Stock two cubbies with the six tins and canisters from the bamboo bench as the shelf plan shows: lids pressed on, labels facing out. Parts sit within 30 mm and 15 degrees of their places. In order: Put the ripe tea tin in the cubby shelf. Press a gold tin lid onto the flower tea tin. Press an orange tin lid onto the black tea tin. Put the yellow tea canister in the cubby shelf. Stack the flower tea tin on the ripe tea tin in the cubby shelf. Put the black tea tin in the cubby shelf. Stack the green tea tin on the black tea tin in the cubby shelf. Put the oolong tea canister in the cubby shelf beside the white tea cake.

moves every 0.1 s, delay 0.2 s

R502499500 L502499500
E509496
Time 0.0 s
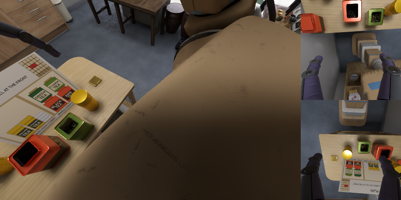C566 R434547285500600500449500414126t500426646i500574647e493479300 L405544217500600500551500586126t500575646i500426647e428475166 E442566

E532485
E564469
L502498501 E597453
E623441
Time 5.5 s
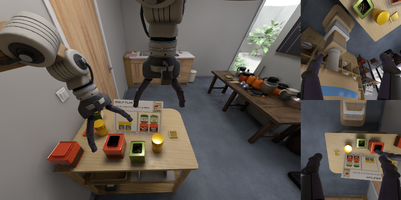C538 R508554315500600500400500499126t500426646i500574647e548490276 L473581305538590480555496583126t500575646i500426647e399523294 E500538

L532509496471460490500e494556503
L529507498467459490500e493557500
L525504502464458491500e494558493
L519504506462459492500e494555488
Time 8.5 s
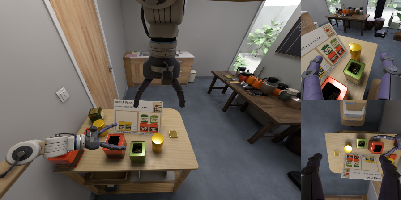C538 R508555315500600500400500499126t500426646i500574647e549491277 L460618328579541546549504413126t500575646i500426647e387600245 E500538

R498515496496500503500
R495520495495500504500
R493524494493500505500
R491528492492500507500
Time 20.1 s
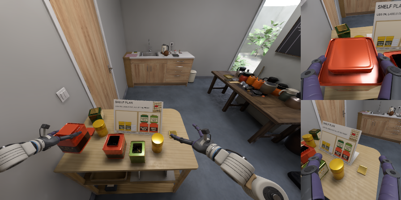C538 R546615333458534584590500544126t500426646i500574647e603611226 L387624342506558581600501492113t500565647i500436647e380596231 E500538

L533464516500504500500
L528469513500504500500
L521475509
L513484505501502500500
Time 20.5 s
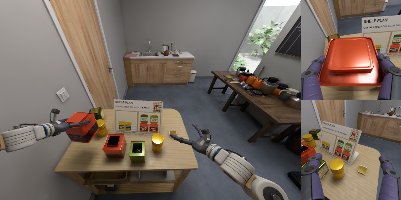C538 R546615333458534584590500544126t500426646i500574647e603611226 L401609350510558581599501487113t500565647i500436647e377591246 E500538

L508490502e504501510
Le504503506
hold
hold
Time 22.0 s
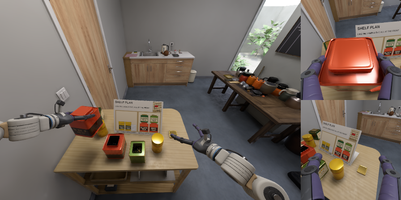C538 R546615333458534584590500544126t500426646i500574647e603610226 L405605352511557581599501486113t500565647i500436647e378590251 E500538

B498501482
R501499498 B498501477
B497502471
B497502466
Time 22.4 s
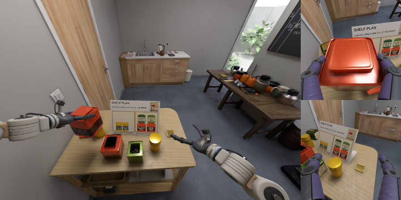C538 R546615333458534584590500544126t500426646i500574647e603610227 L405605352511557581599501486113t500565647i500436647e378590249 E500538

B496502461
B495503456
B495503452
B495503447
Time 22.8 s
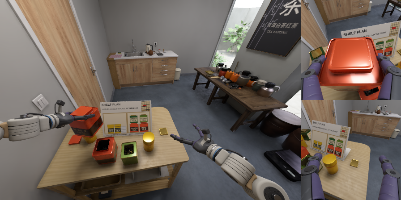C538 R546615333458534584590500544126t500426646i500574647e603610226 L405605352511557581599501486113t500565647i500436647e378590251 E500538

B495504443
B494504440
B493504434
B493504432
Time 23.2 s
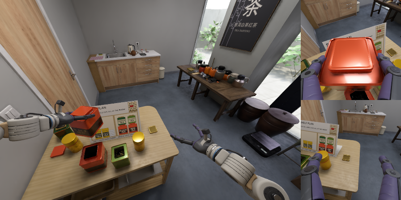C538 R546615333458534584590500544126t500426646i500574647e603610226 L405605352511557581599501486113t500565647i500436647e378590251 E500538

B493505428
B493505425
B492505423
B492505420
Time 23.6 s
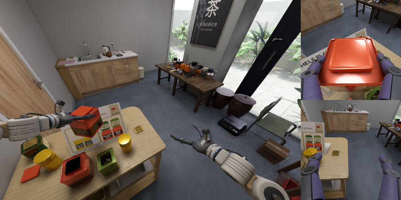C538 R546615333458534584590500544126t500426646i500574647e603610226 L405605352511557581599501486113t500565647i500436647e378590251 E500538

B492505419
B492505418
B492505416
B492505415
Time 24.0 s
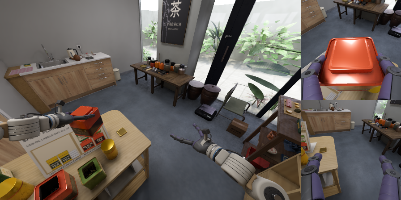C538 R546615333458534584590500544126t500426646i500574647e604610230 L405605352511557581599501486113t500565647i500436647e377590247 E500538

B491506413
B491506415
B492505415
B492505415
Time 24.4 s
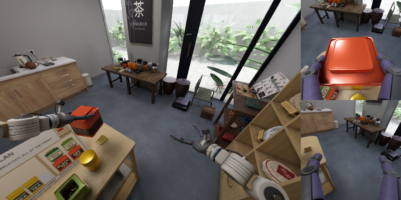C538 R546615333458534584590500544126t500426646i500574647e604610230 L405605352511557581599501486113t500565647i500436647e377590247 E500538

B491506415
B492506417
B492505417
B492505420
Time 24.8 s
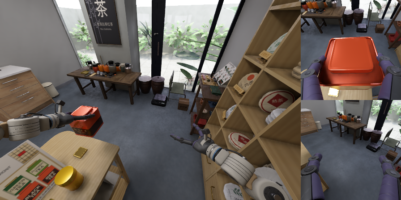C538 R546615333458534584590500544126t500426646i500574647e603610226 L405605352511557581599501486113t500565647i500436647e378590251 E500538

B492505422
B493505425
B493505426
B493504431
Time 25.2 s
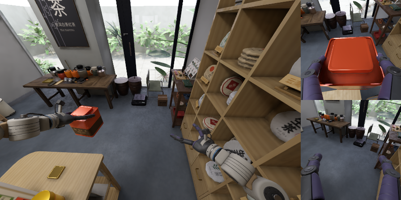C538 R546615333458534584590500544126t500426646i500574647e604610229 L405605352511557581599501486113t500565647i500436647e377590248 E500538

B493504433
B494504437
B494504441
B494503445
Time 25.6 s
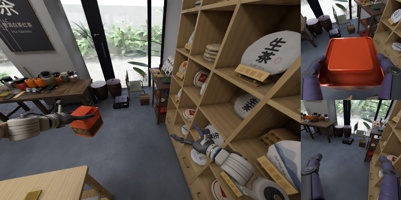C538 R546615333458534584590500544126t500426646i500574647e604610229 L405605352511557581599501486113t500565647i500436647e377590248 E500538

B495503450
B496503453
B496502459
B496502463
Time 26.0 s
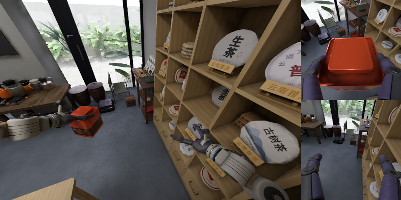C538 R546615333458534584590500544126t500426646i500574647e604610228 L405605352511557581599501486113t500565647i500436647e378590249 E500538

B497502468
B497502473
B498501479
B498501484
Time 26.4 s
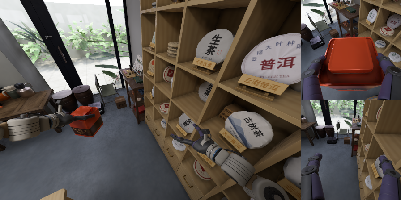C538 R546615333458534584590500544126t500426646i500574647e603610227 L405605352511557581599501486113t500565647i500436647e378590250 E500538

B499501490
B500500495
hold
hold
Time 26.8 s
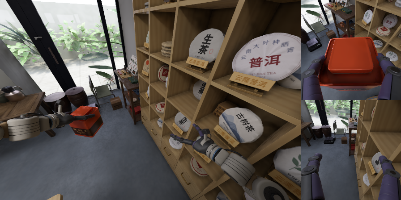C538 R546615333458534584590500544126t500426646i500574647e603610226 L405605352511557581599501486113t500565647i500436647e378590251 E500538

hold
hold
B500500499
B500500493
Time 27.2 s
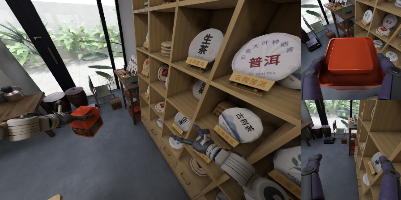C538 R546615333458534584590500544126t500426646i500574647e603610226 L405605352511557581599501486113t500565647i500436647e378590251 E500538

B499499484
B499499474
B499499463
B499499453
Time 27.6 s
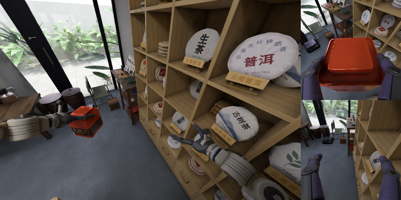C538 R547615333458534584590500544126t500426646i500574647e604610228 L405605352511557581599501486113t500565647i500436647e378590249 E500538

B498498446
B498498438
B498498431
B497498427
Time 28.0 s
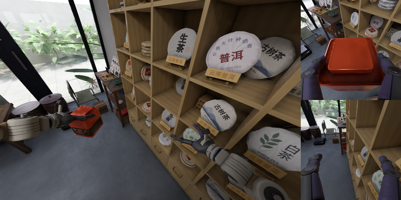C538 R547615333458534584590500544126t500426646i500574647e604610226 L405605352511557581599501486113t500565647i500436647e378590251 E500538

B497498423
B498497422
B498497420
B497498422
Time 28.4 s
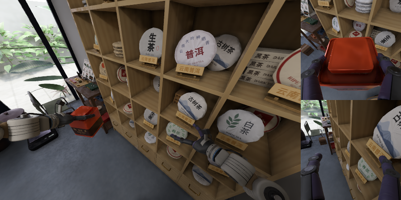C538 R546615333458534584590500544126t500426646i500574647e604610226 L405605352511557581599501486113t500565647i500436647e378590251 E500538

B497498422
B497498425
B498498431
B498498437
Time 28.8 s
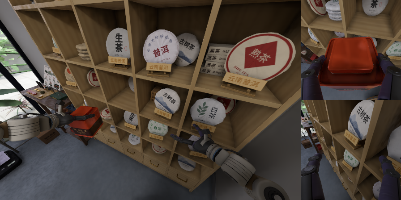C538 R546615333458534584590500544126t500426646i500574647e603610226 L405605352511557581599501486113t500565647i500436647e378590251 E500538

B498498445
B499498452
B499499462
B499499472
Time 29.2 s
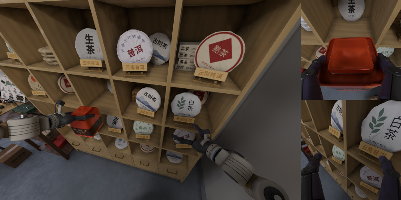C538 R546615333458534584590500544126t500426646i500574647e603610227 L405605352511557581599501486113t500565647i500436647e377590249 E500538

B499499481
hold
hold
hold
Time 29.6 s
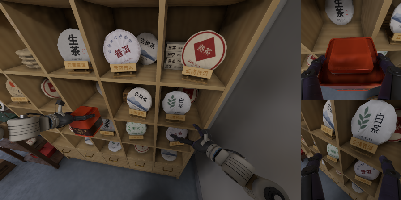C538 R546615333458534584590500544126t500426646i500574647e603610226 L405605352511557581599501486113t500565647i500436647e378590251 E500538

L501496500502500500500 B500500500
L502495502503499500500
L503493506504499500500
L503493510505499500500
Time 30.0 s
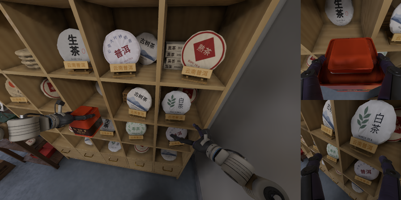C538 R546615333458534584590500544126t500426646i500574647e603610226 L405605353511556582599501486113t500565647i500436647e378591250 E500538

L503494514504499500500
L504496519503499499500
L505497525
L506497529501500500500
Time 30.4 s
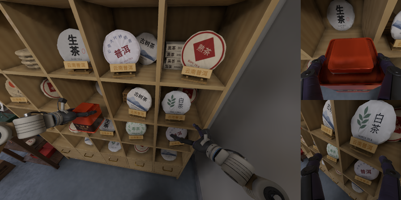C538 R546615333458534584590500544126t500426646i500574647e603610226 L406603360510551585599501488113t500565647i500436647e382594254 E500538

L507497532
L507497533
L506497533
L506497533
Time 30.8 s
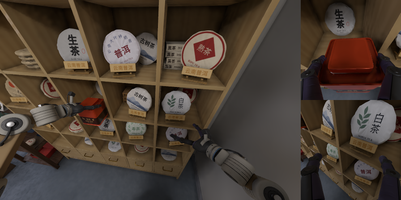C538 R546615333458534584590500544126t500426646i500574647e603610226 L408603376510551585599501487113t500565647i500436647e388593265 E500538

L506497532
L506498530
L505499525
L505500521
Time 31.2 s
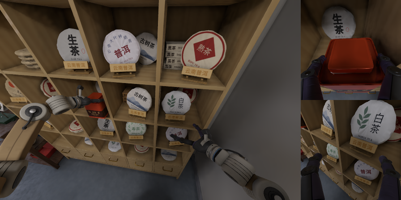C538 R546615333458534584590500544126t500426646i500574647e603610225 L410604389510551585599501487113t500565647i500436647e394590276 E500538

L504502515
L503504509
L501506505
L501506501
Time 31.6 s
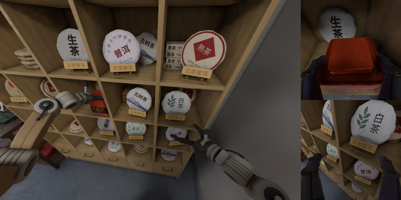C538 R546615332458534584590500544126t500426646i500574647e603610225 L411606397510551586599501488113t500565647i500436647e398587281 E500538

L501505499
L501504498
hold
L501500498
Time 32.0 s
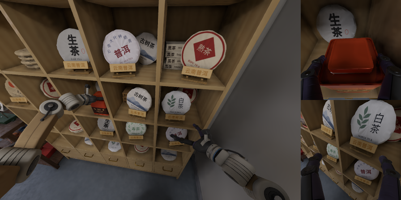C538 R546615332458534584590500544126t500426646i500574647e603610225 L411609397510550586599501488113t500565647i500436647e399588282 E500538

hold
Lt500478502i500537501
Lt500493501i500512502
Lt500501500i500499500
Lt500503500i500497500
Lt500503500i500497500
L500499499i500498501
hold
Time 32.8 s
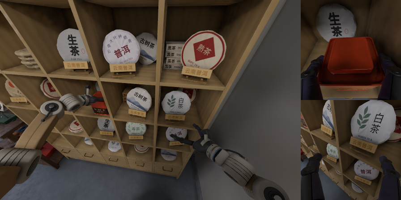C538 R546615333458534584590500544126t500426646i500574647e603610226 L411609397510551586599501488121t500569647i500432647e399588282 E500538

Lt500501500
Lt500501500i500500499
Li500499499
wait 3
R505499501500502500500t500505500i500494500 L501496498
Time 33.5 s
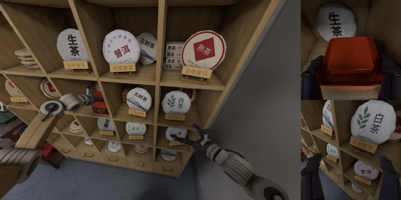C538 R546615333458534584590500544126t500426646i500574647e603610226 L411609397510551586599501488124t500571646i500430647e399588282 E500538

R511499504500505500500t500512500i500488500 L501493497
R519499509500509500500t500512500 L500490496
R526499513500512500500t500510500i500489500 L499488494
R530499514500514500500t500507500i500496500 L499486487e491498495
R530498514500514500500t500505500i500496500 L498487478
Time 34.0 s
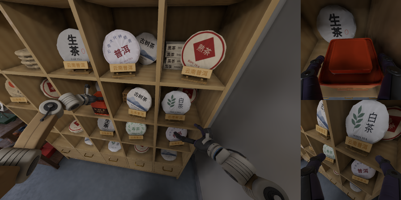C538 R554615337469534589594500533107t500438646i500561647e600612225 L411606396510550586599501488124t500571646i500430647e398588281 E500538

R524498511500511499500t500501500i500500499 L495491466
R516498507500508499500t500501501i500487501 L495495456
R508499503t500500499i500497500 L498498452500501500500
Rt500506500i500489501 L503500450500502500500t500494500i500505500
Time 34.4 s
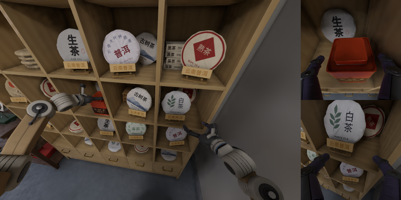C538 R565615342483535592598500518098t500442647i500557647e595614226 L409603383510550586599501488124t500571646i500430647e392591272 E500538

Rt500517500i500477499 L514503454501504499500t500494500i500504501
Rt500500499i500503499 L524506459502506499500t500488503i500519504
Rt500495499i500509499 L534509463503507498500t500499499i500503499e500515468
L540510466504508498500t500500499i500501499
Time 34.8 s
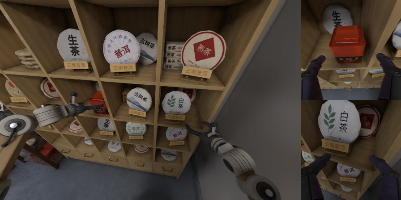C538 R565615343484535592599500517072t500452647i500541647e595614227 L413604366513549586599501484114t500565647i500434647e388598257 E500538

Rt500496500 L544510467504509498500i500497498
L544510468504509498500t500499499i500500499
L544511467505509498500t500495501i500509501
L542510468505508498500t500482502i500526501
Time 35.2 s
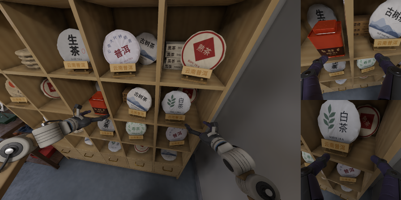C538 R565615343485535592599500517095t500444646i500555647e595614227 L433609350526543586596500471107t500563646i500439647e392605244 E500538

L541509469504508499500t500494501i500506501
L537508472504507499500t500503499i500493499
L529507478503506498500i500485498
L521505484502504499500
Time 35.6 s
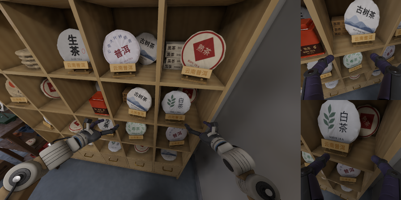C538 R565615343485535592599500517095t500444646i500555647e595614227 L449613338536538585592500461082t500552648i500454649e404612230 E500538

L513502490
L505500495501501499500
hold
hold
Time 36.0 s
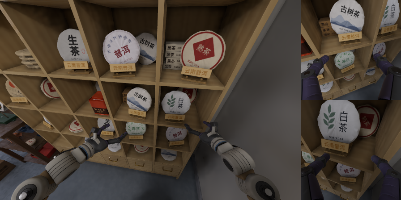C538 R565615343485535592599500517095t500444646i500555647e594614227 L457615333540535584590500457103t500560646i500441647e409613224 E500538

hold
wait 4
R499498499
hold
L499499498
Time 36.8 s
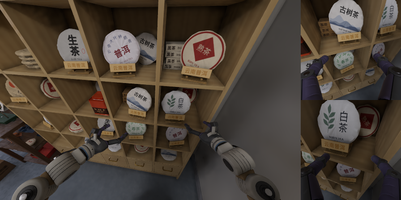C538 R565615343485535592599500517095t500444646i500555647e594614227 L457615333541535584590500457103t500560646i500440647e408613224 E500538

hold
L500499499
B500500498
B500501493
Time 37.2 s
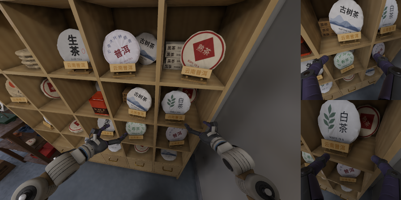C538 R565615343485535592599500517095t500444646i500555647e594614227 L456615333541535584590500457103t500560646i500440647e408613224 E500538

B500503486
B500504478
B500505470
B500506462
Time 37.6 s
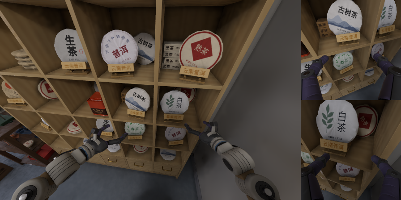C538 R565615343484535592599500517095t500444646i500555647e594614226 L456615333541535584590500457103t500560646i500440647e408613225 E500538

B499507456
B499508449
R500499498 B500509443
B500510438
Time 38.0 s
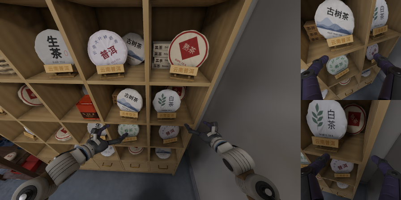C538 R565615343484535592599500517095t500444646i500555647e594614225 L456615333541535584590500457103t500560646i500440647e408613226 E500538

B500511432
B500512428
B500512425
B500512423
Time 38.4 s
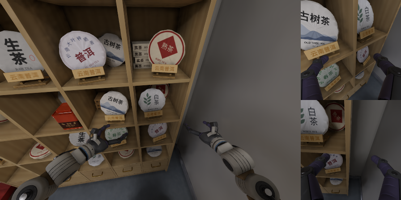C538 R565615343484535592599500517095t500444646i500555647e593614225 L457615333541535584590500457103t500560646i500440647e407613227 E500538

B500513420
B500513418
B500513418
B500514416
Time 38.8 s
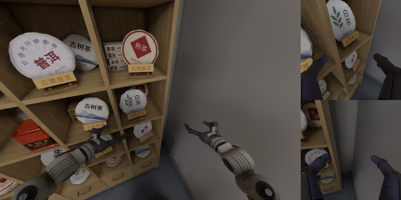C538 R565615343484535592599500517095t500444646i500555647e594614224 L457615333541535584590500457103t500560646i500440647e408613227 E500538

B500514416
B500513420
B500513420
B500512425
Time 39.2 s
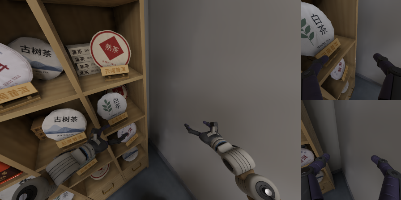C538 R565615343484535592599500517095t500444646i500555647e594614227 L457615333541535584590500457103t500560646i500440647e408613224 E500538

B499512428
B499511431
B500510435
B500510441
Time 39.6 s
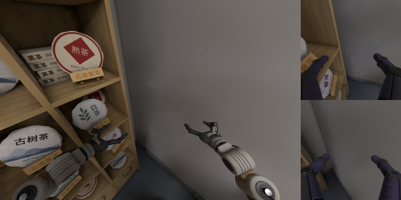C538 R565615343484535592599500517095t500444646i500555647e594614227 L457615333541535584590500457103t500560646i500440647e408613224 E500538

B500509449
B500507454
B500506461
B500505469
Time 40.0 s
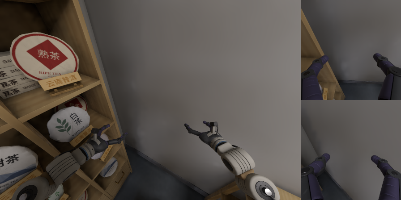C538 R565615343484535592599500517095t500444646i500555647e594614226 L457615333541535584590500457103t500560646i500440647e408613226 E500538

B500504476
B500503484
B500501492
hold
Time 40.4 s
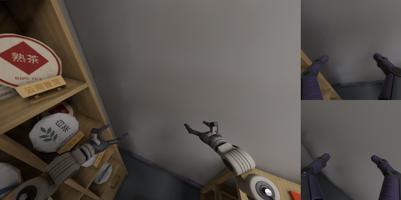C538 R565615343484535592599500517095t500444646i500555647e594614227 L457615333541535584590500457103t500560646i500440647e408613224 E500538

hold
hold
hold
hold
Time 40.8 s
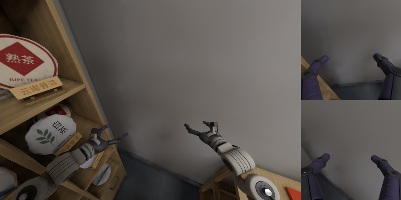C538 R565615343485535592599500517095t500444646i500555647e594614227 L456615333541535584590500457103t500560646i500440647e408613224 E500538

B500500498
B501500494
B501500489
B501500484
B502501478
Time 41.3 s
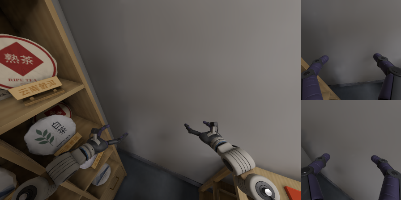C538 R565615343485535592599500517095t500444646i500555647e594614227 L457615333541535584590500457103t500560646i500440647e408613224 E500538

B503501472
B504501466
B504500462
B504500457
